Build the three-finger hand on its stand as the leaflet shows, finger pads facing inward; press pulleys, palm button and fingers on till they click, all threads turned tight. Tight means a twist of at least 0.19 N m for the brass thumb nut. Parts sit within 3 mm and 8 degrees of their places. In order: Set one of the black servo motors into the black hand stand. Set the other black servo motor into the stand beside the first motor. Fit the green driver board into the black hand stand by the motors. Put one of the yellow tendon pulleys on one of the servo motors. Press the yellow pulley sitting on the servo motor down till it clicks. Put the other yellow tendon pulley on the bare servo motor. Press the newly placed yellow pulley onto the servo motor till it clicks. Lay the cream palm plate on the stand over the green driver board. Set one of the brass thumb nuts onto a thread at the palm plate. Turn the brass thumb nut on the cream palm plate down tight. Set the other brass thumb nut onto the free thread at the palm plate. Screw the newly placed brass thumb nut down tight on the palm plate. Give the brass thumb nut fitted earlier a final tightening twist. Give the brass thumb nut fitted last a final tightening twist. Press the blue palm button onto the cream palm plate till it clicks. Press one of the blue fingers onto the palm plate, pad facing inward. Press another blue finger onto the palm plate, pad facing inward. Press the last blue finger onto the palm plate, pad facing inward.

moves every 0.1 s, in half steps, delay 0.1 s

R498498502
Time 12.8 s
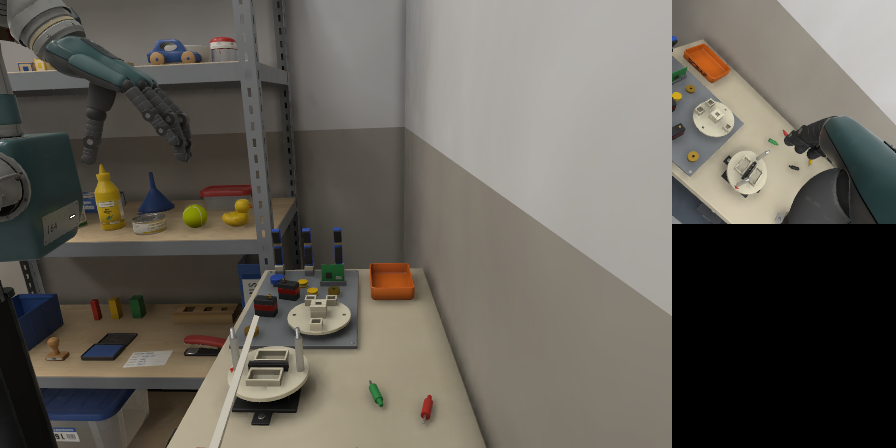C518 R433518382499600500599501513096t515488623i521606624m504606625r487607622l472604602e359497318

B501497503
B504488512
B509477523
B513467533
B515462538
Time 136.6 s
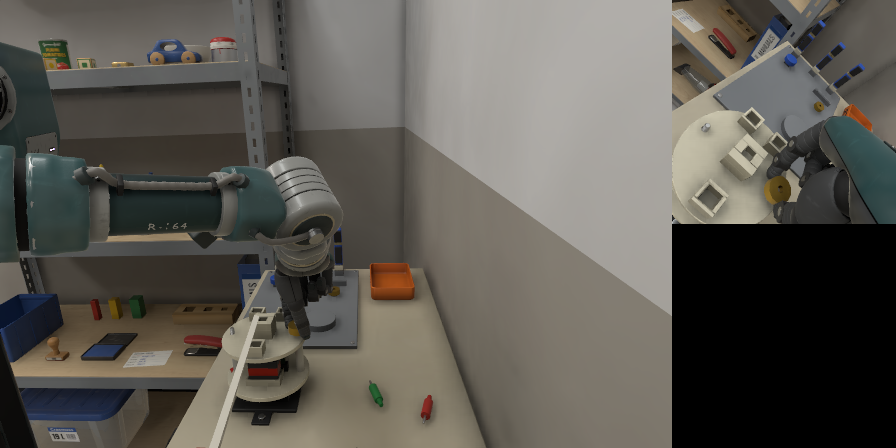C518 R480576375500600500487500599006t505531624i525559626m507544570r490541561l478541556e420512308

Rt512511496i494489495
Rt511512496i495488496
Rt510513496
Rt504500500i498501500
Rt502497500i499503500
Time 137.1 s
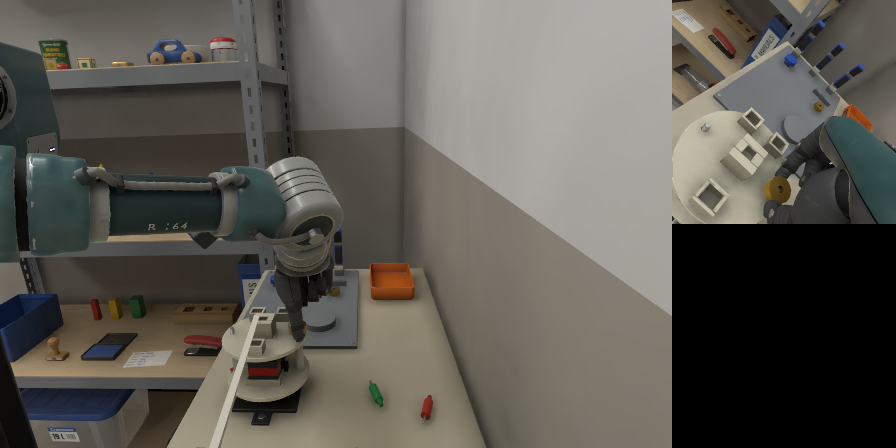C518 R480577375500600500487500599011t514528624i515562626m507544570r490541561l478541556e420512308

Rt501496500i500504500
Rt497497500i504502500
Rt490500500i510500500
Rt485505500i514496500
Rt486507500i512493500
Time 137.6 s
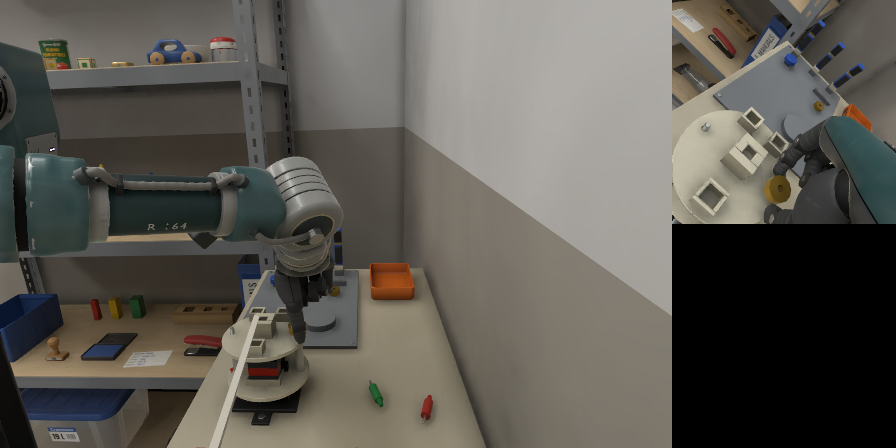C518 R480577375500600500487500599016t509524624i522565626m507544570r490541561l478541556e419512308

Rt494508499i505492499
Rt503510499i498490498
Rt509512499i493488497
Rt511508500
Ri494491497
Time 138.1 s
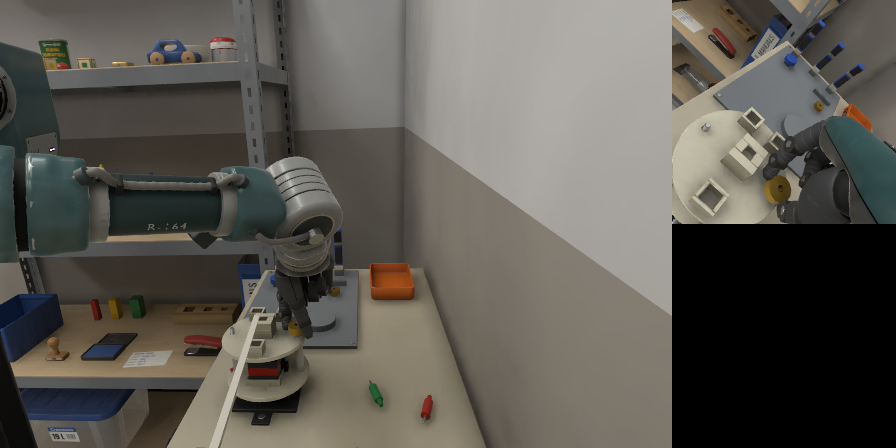C518 R480576375500600500487500599002t502533624i529556626m507544570r490541561l478541556e419512308

Rt511508499
Rt511508498i494491496
Rt512509497i493491495
Rt513509497i493490495
Rt513511496i494489495
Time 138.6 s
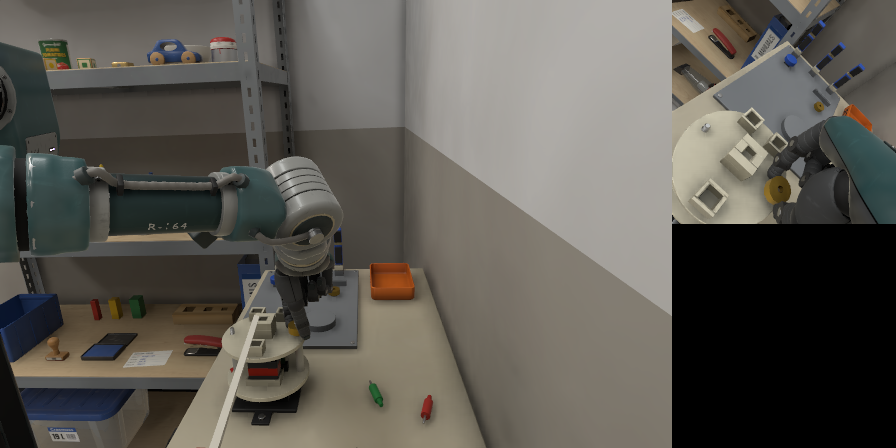C518 R480577375500600500487500599007t506530624i523560626m507544570r490541561l478541556e420512308

Rt512512496i495488495
Rt511513496i497488496
Rt508500500i498500500
Rt507498500i499503500
Rt507496500i499505500
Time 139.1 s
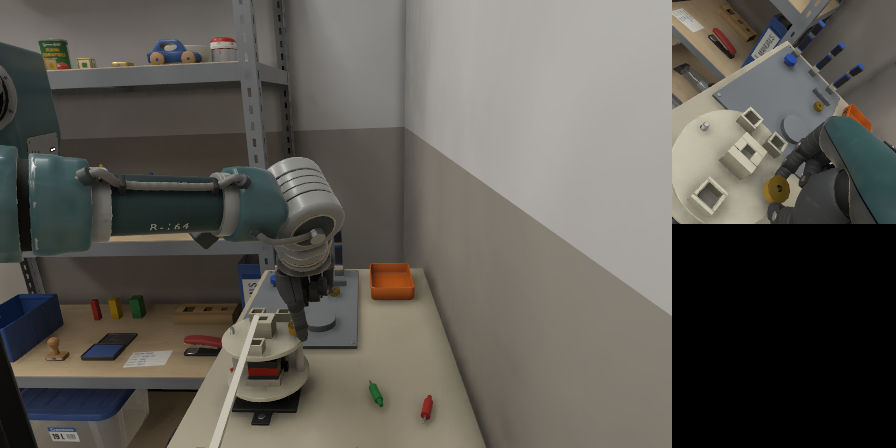C518 R480577375500600500487500599012t511527624i516563626m507544570r490541561l478541556e420512308

Rt504497500i501503500
Rt494499500i507501500
Rt486503500i512497500
Rt485507500i514493500
Rt491508500i509492500
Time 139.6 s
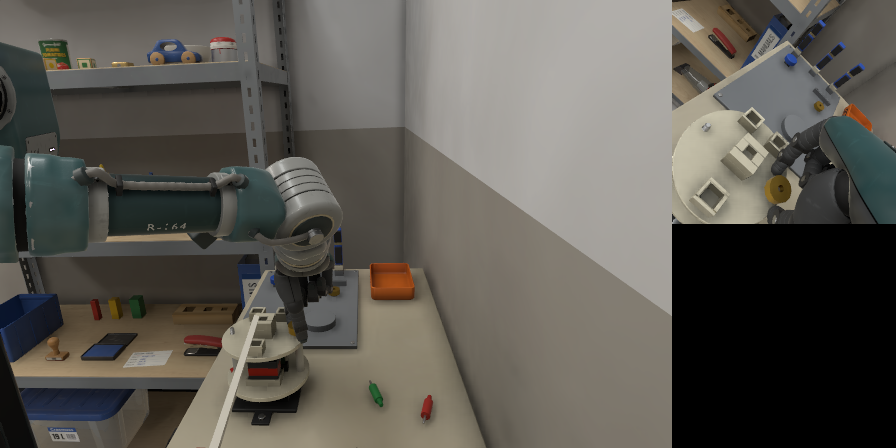C518 R480577375500600500487500599014t506525624i525564626m507544570r490541561l478541556e419512308

Rt500509500i501491499
Rt507511499i494489497
Rt509512499i492488496
Rt510508499i494491497
Rt511507499
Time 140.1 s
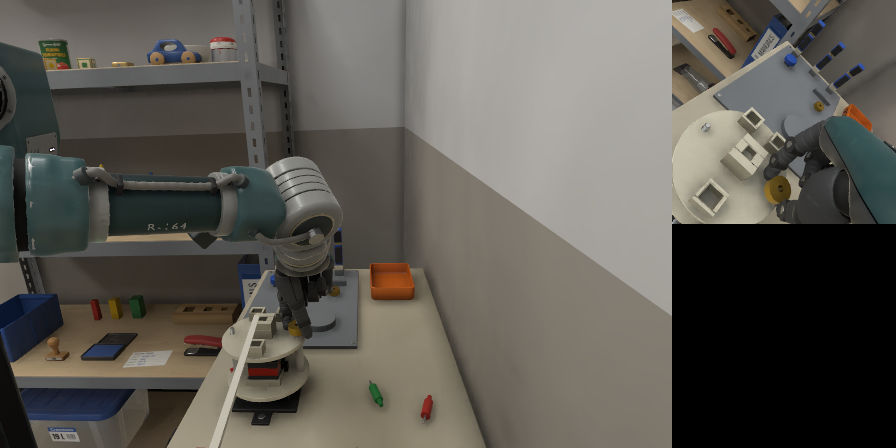C518 R480577375500600500487500599002t502534624i528556626m507544570r490541561l478541556e419512308

Rt511507498i495491496
Rt512508498i494491496
Rt512509497i493491495
Rt512510497i493490496
Rt512511496
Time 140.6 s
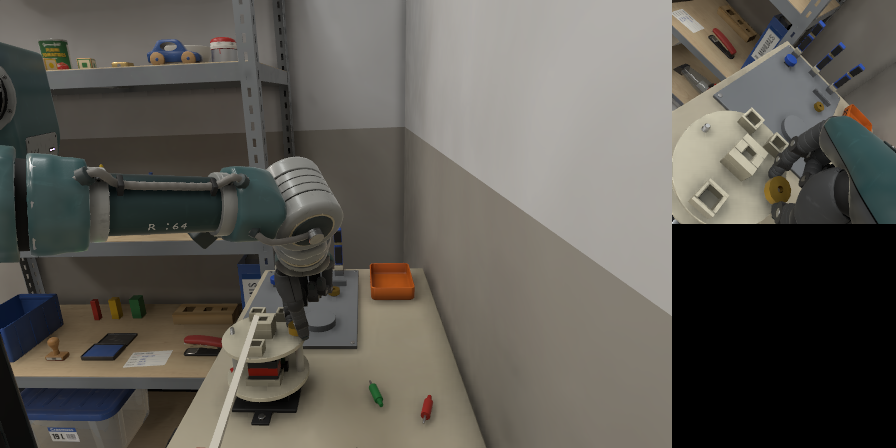C518 R480577375500600500487500599007t507530624i524560626m507544570r490541561l478541556e420512308

Rt511513496i497488496
hold
Rt504499500i497501500
Rt503496500i498504500
Rt501496499
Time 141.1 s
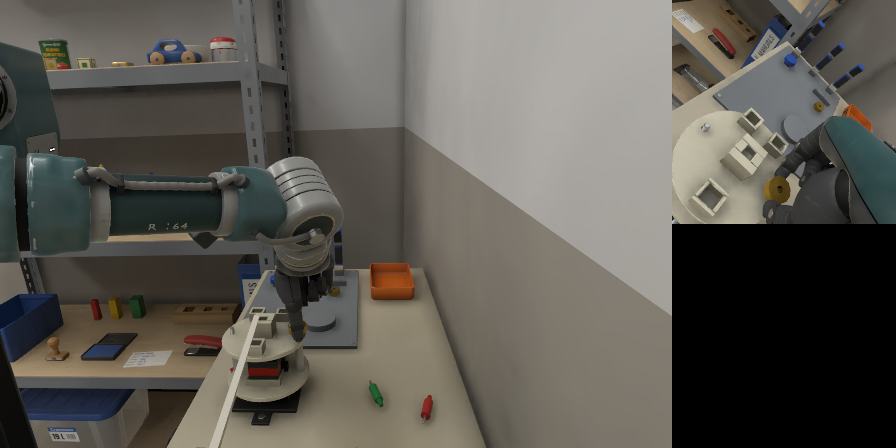C518 R480576375500600500487500599012t516527624i516563626m507544570r490541561l478541556e420512308

Rt495497500i504502499
Rt488501500i510499499
Rt485506500i514495500
Rt487508500i512493500
Rt496509500i504492500
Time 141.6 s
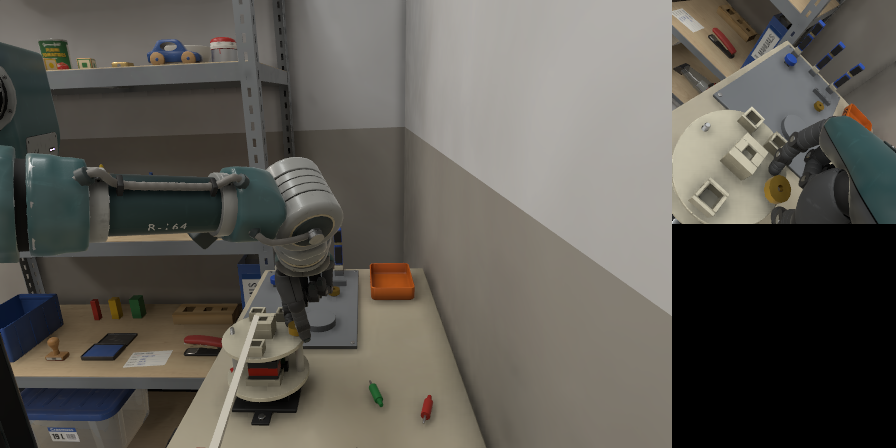C518 R480577375500600500487500599011t503527624i528563626m507544570r490541561l478541556e419512308

Rt505511499i497490498
Rt510512498i493487496
Rt511508500i494490497
Rt511507500i494491497
Rt511507499i494491496
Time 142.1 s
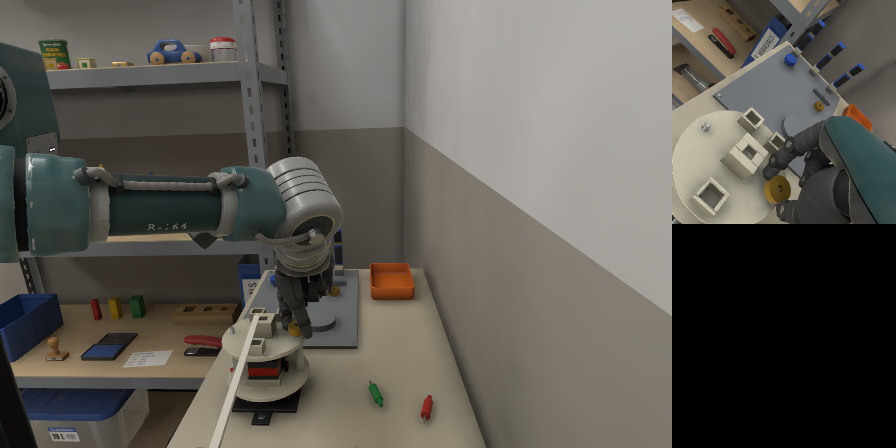C518 R480576375500600500487500599002t503533624i529556626m507544570r490541561l478541556e419512308

Rt511508498i493491496
Rt512508497i493491495
Rt513509497i493490496
Rt513511496i495489495
Rt512512496i496488496
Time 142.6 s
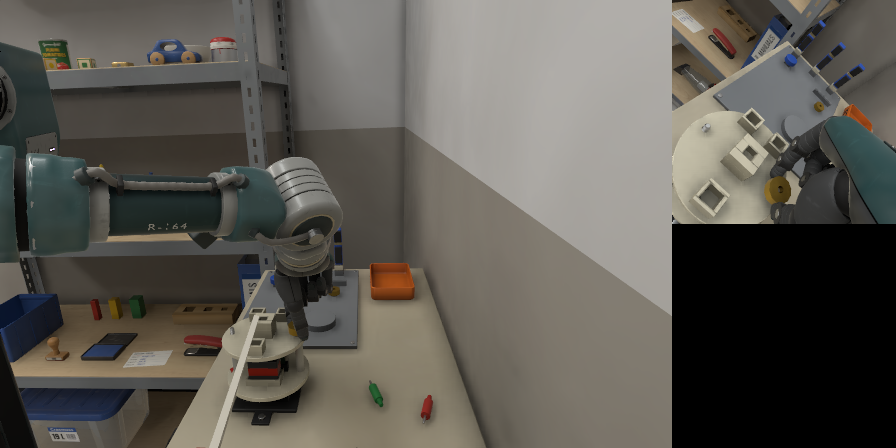C518 R480577375500600500487500599008t507529624i522561626m507544570r490541561l478541556e420512308

hold
Rt505500500i497500500
Rt503497500i498503500
Rt502496500i499504500
R498500502t498497500i502503500
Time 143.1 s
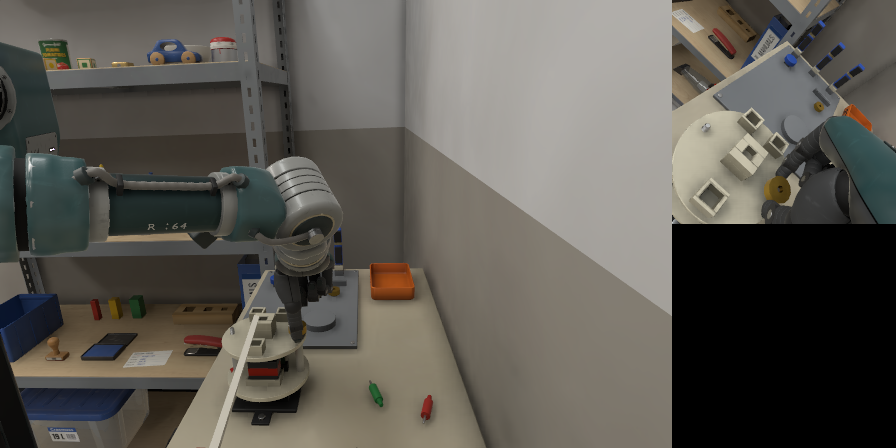C518 R480576375500600500487500599013t516526624i515564626m507544570r490541561l478541556e420512308

Rt491499500i508500500
Rt485504500i513496500
Rt485507500i513493500
Rt492508500i507493499
Rt501510499i499491498
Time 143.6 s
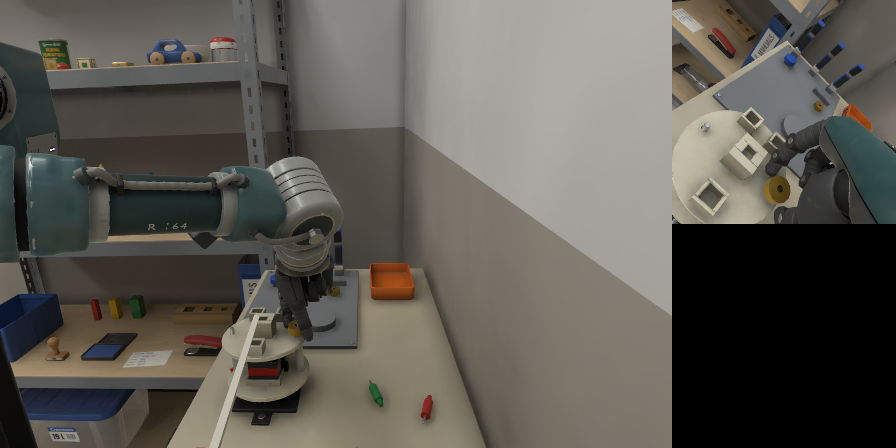C518 R480576375500600500487500599011t502527624i528562626m507544570r490541561l478541556e420512308

Rt508512499i494488497
Rt510512498i493488496
Rt511507499i494491497
hold
Rt511508498i494491496
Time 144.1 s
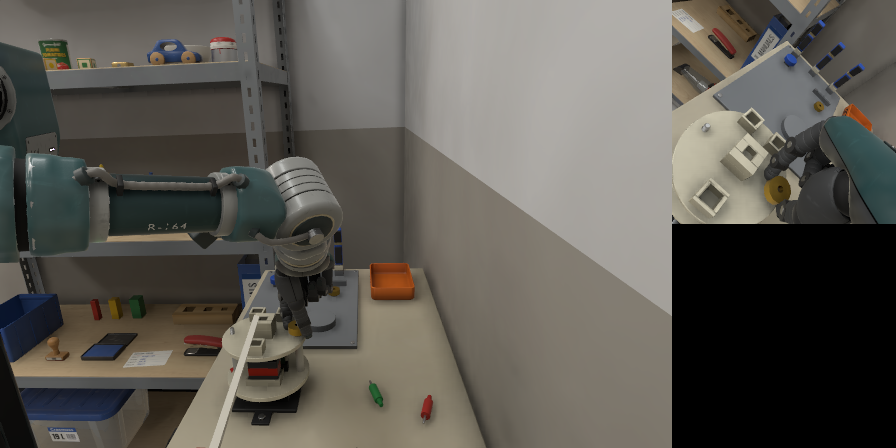C518 R480577375500600500487500599003t503533624i527557626m507544570r490541561l478541556e420512308

Rt512509498i494491496
Rt513509497i494491495
Rt513511497i494490496
Rt513512496
Ri496488496
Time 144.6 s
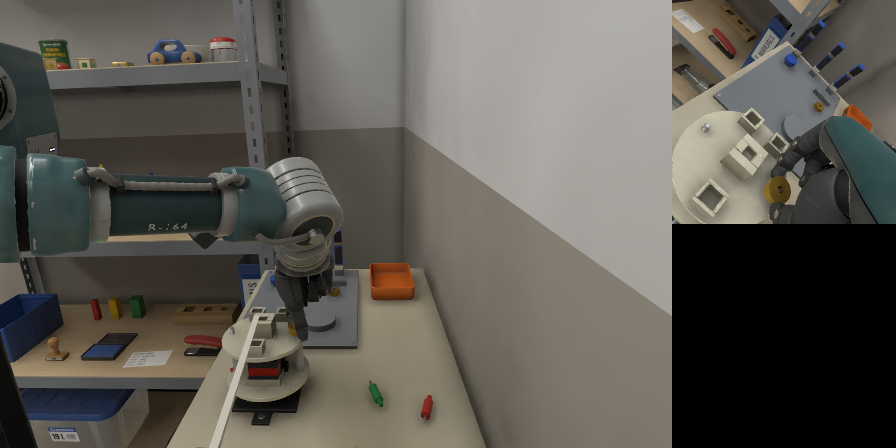C518 R480577375500600500487500599010t509528624i520561626m507544570r490541561l478541556e420512308

Rt509514496
Rt504499500i498502500
Rt502496500i499504500
Rt500496500i501504500
Rt494498500i506502500
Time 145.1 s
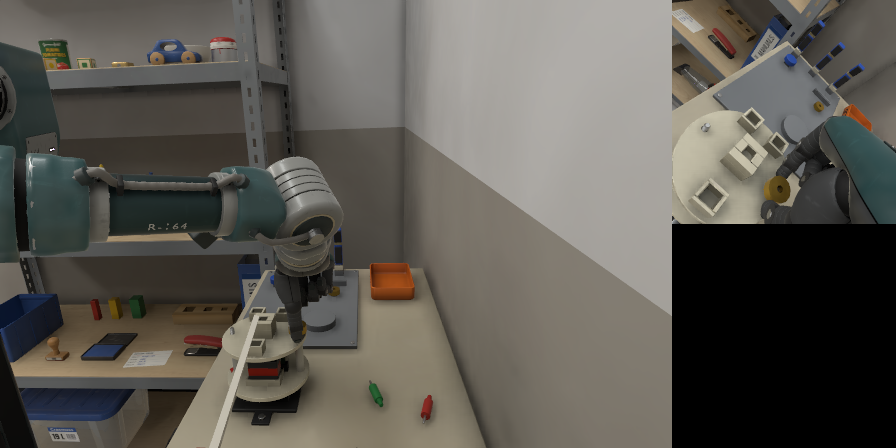C518 R480577375500600500487500599014t517525624i515565626m507544570r490541561l478541556e420512308

Rt487502500i511498500
Rt485506500i514494500
Rt489508499i510493499
Rt498509499i503492499
Rt506511499i496490498
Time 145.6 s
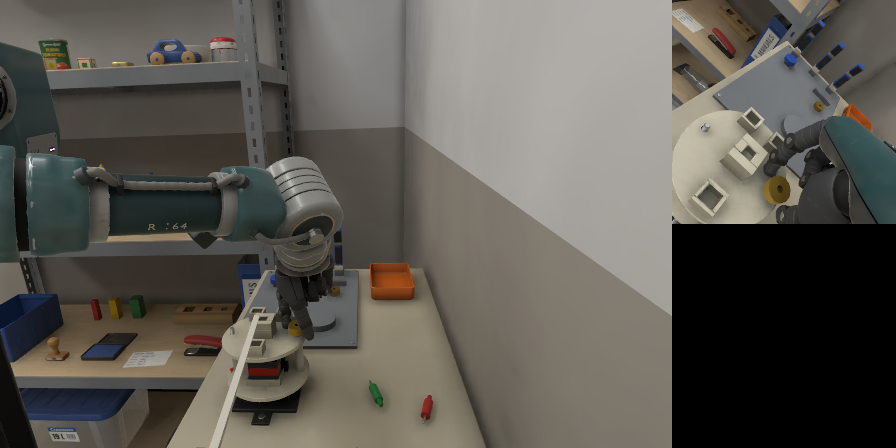C518 R480577375500600500487500599006t500530624i531559625m507544570r490541561l478541556e420512308

Rt510512499i493488497
Rt511508500i494491497
Rt510508499i494491496
Rt511508498i494491496
Rt511508498i493491496
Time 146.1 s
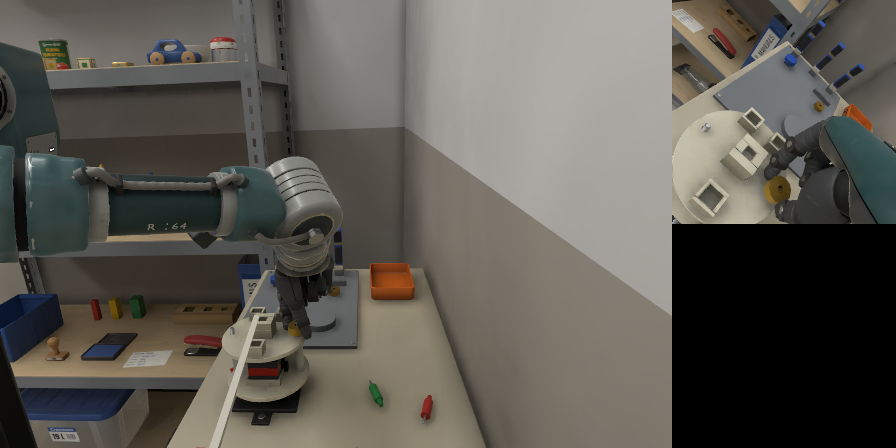C518 R480577375500600500487500599003t503532624i528557626m507544570r490541561l478541556e420512308

Rt512509497i493491496
Rt512510497i493490496
Rt512512496i495489495
Rt510514496i496488496
Rt508514496
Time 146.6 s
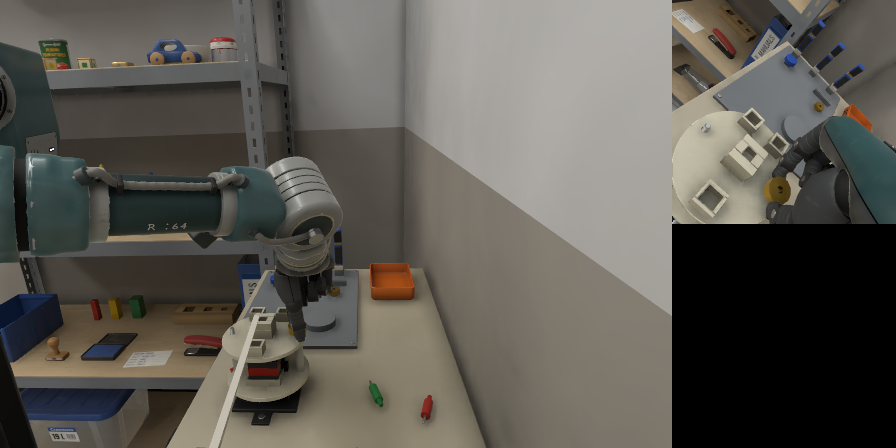C518 R480577375500600500487500599010t513528624i518561626m507544570r490541561l478541556e420512308

Rt503500500i498501500
Rt501497500i499504500
Rt501496499i499505499
Rt497497499i503503499
Rt490500500i509500500
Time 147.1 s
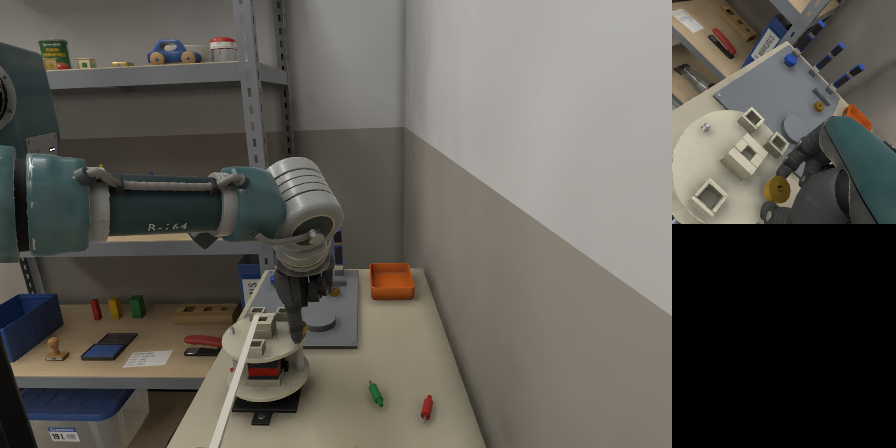C518 R480577375500600500487500599015t517524624i515565625m507544570r490541561l478541556e420512308

Rt485505500i514496500
Rt486508500i513493500
Rt494509500i506492500
Rt503510500i498490499
Rt509512499i493488497
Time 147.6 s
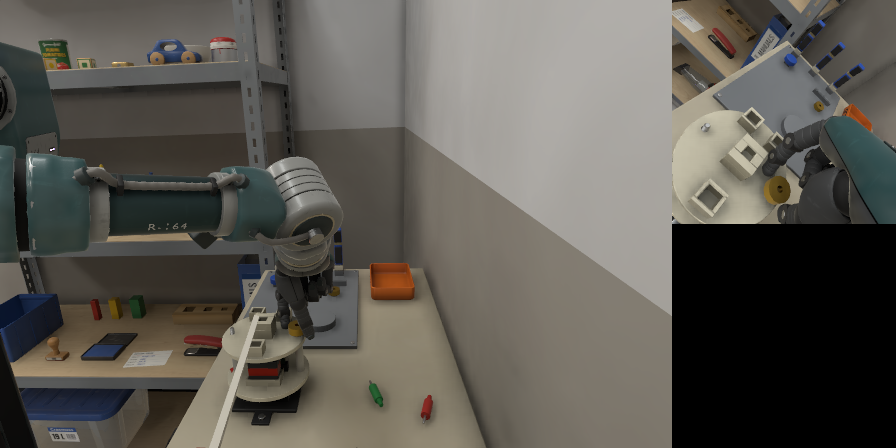C518 R480577375500600500487500599004t500532624i531558625m507544570r490541561l478541556e420512308

Rt511508499i493490497
Ri494492497
Rt511507499
Rt511508498i494492496
Rt512508498i494492496
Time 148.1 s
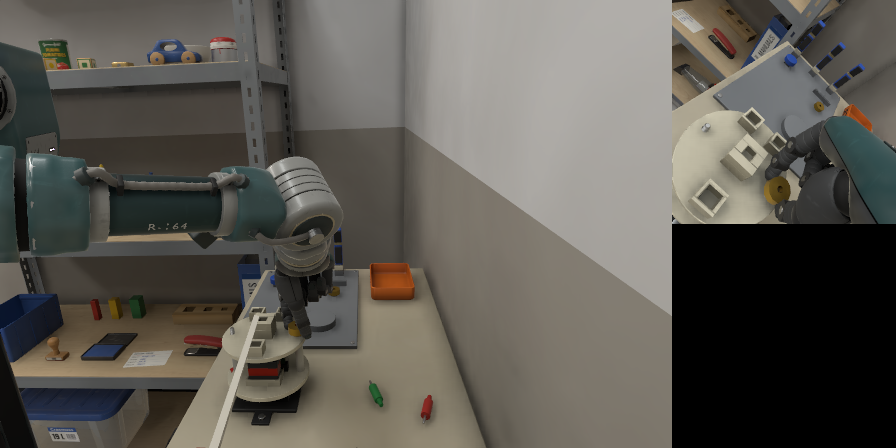C518 R480577375500600500487500599003t504532624i527557626m507544570r490541561l478541556e420512308

Rt513509497i494491496
Ri495490496
Rt512512496i495489496
Rt511513496
Rt507500500i496502500
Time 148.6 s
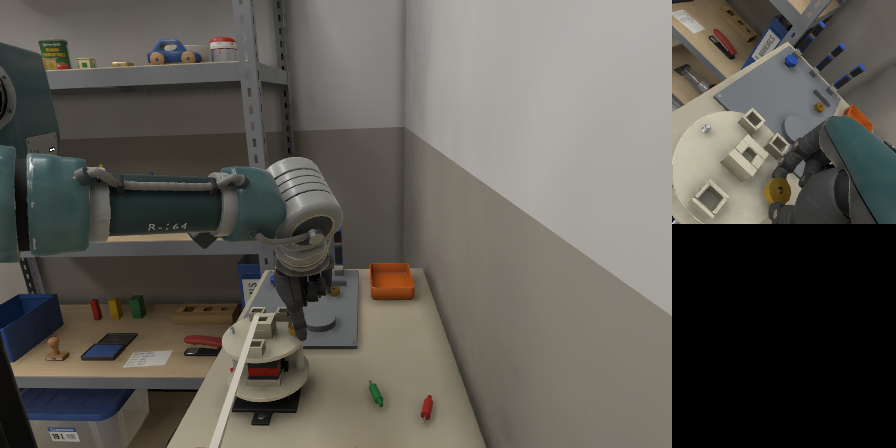C518 R480577375500600500487500599009t510528624i518560626m507544570r490541561l478541556e420512308

Rt507498500i498504500
Rt506496500i498506500
Rt501497500i501504500
Rt493499500i507502500
Rt486503500i512498500
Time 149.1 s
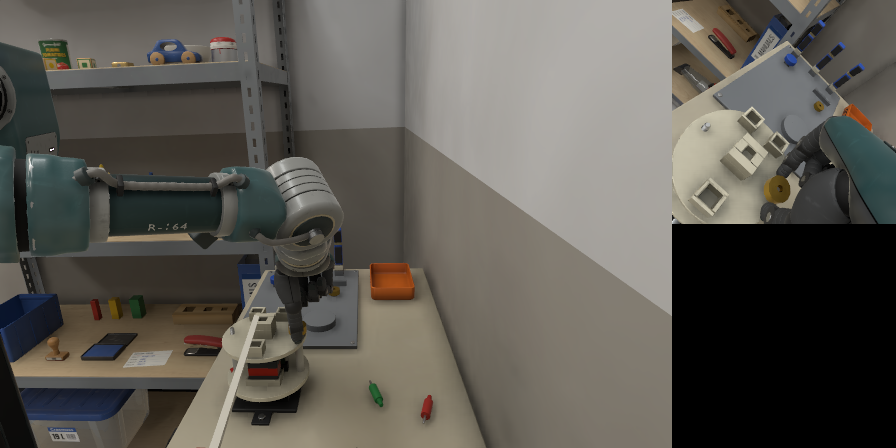C518 R480577375500600500487500599016t515524624i516566626m507544570r490541561l478541556e420512308

R496500501t485507500i514494500
Rt491508500i509492500
Rt500510499i501491499
Rt507512498i494489497
Rt510512498i493488496
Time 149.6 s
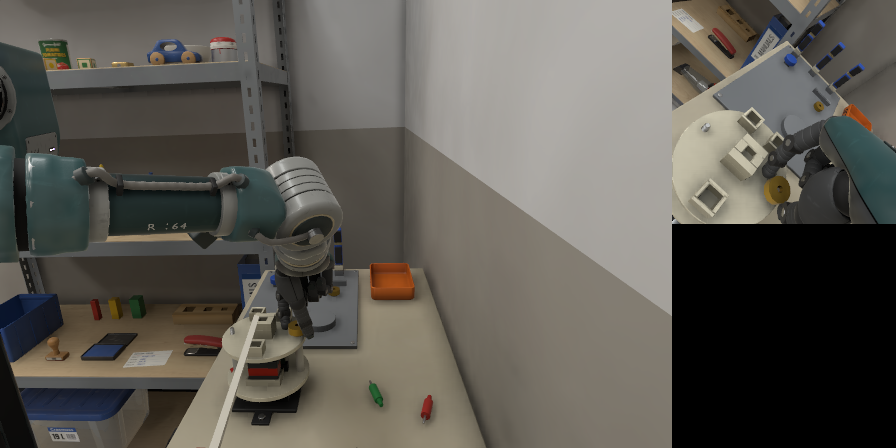C518 R480577375500600500487500599002t501533624i530556625m507544570r490541561l478541556e419512308

Rt511507499i495491497
Ri495492497
Rt512507499i494492497
Rt512507498i493492496
Rt514508498i493492496
Rt515509498i493491496
